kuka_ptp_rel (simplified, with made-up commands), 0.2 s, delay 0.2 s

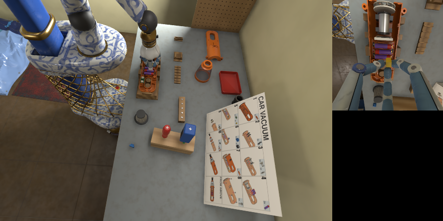R joints 65 13 45 125 -9 43 12, 390 -134 904, 6 3 -100, 89 -44 4, 10, tips 0 -16 146, 13 8 146, -7 4 143. Torso joints 471. Base. Camera 433 -708 1582, 6 44 -90, 100 4 8

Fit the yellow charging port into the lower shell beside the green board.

PTP_REL {A1 0.89, A2 2.98, A3 -2.93, A4 -1.15, A5 -2.12, A6 0.20, A7 -1.11}
GRIP(0.0)
